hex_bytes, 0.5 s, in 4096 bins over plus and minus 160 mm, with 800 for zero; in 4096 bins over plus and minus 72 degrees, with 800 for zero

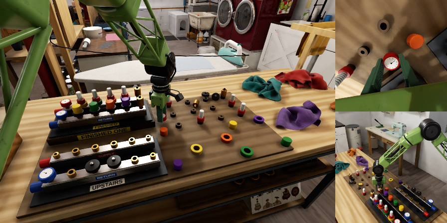R -26 466 595, 0 100 -1, -28 -1 -96, 38. Base. Camera 1367, 0 59 81, 100 0 0

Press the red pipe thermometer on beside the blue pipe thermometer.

52EB9359A8057FDB80BB1800800800
